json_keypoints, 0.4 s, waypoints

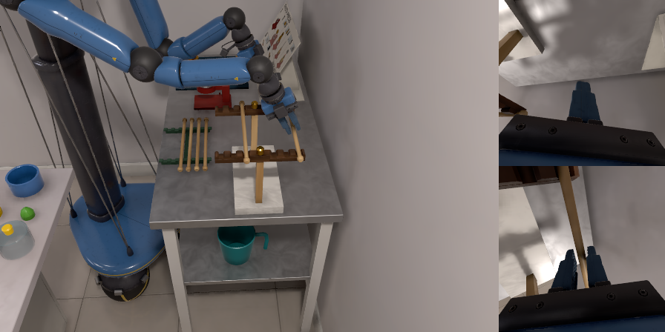R 758 58 222, 41 24 -88, 76 45 47, 20. L 542 290 216, 45 5 -89, -10 100 0, 0. Base. Camera 1102 -927 989, -33 67 -67, 89 45 1
{"right": {"points": [709.4, 29.6, 328.2, 743.1, 49.4, 213.0, 773.3, 67.2, 231.7]}, "left": {"points": [487.4, 284.1, 322.3, 540.8, 300.0, 215.6, 542.8, 280.1, 215.5]}, "base": [0.0, 0.0, 0.000]}

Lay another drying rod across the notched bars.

{"right": {"points": [678.7, 14.6, 361.0, 710.3, 33.7, 245.1, 740.9, 51.6, 263.2]}, "left": {"points": [487.5, 284.1, 322.2, 541.0, 299.9, 215.5, 543.0, 280.0, 215.4]}, "base": [-0.1, 0.0, 0.000]}
